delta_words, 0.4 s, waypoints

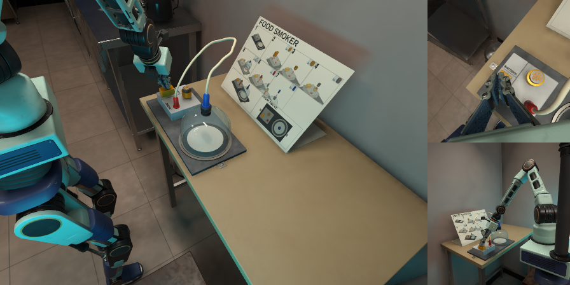R -153 490 726, 8 86 51, 99 -1 -13, 2. Base. Camera 586, 3 74 67, 100 -4 0

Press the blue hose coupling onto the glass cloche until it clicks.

R right 1 up 22 near 5 tipnear 1 open 5 B500500500
